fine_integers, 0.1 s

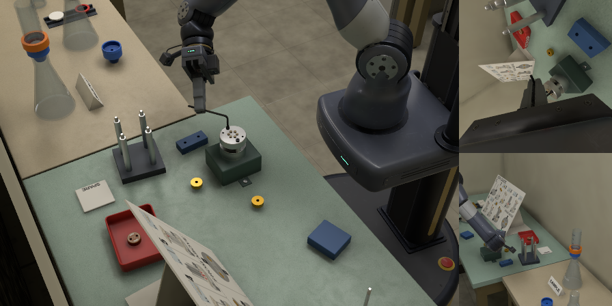R 466 -63 140, 28 85 -46, -34 -36 -87, 3. Base. Camera 741 886 1009, -24 -66 -72, -93 36 -2
46572,-6279,13998,-19761,5323,-661,326,0,0,0

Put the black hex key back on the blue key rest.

45963,-6764,13944,-19446,6459,-1377,48,-2,7,-2
